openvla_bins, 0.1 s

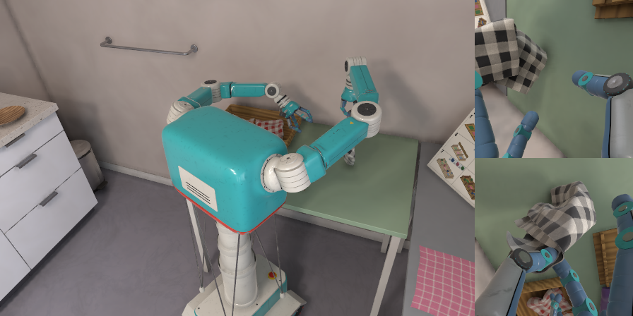R 466 -183 1497, 9 78 62, -99 15 -3, 0, tips 0 -5 122, 76 0 122, 0 6 121, -75 0 122. L 304 -147 1633, 66 75 5, -74 66 -11, 53, tips 0 33 123, 97 0 108, 0 -33 123, -97 0 108. Base. Camera 1095, -9 -78 -62

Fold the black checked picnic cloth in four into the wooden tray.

127 127 127 127 123 124 0 128 128 128 128 128 128 128 128 128 128 128 128 128 127 127 124 125 127 108 128 128 128 128 128 128 128 128 128 128 128 128 128 128 128
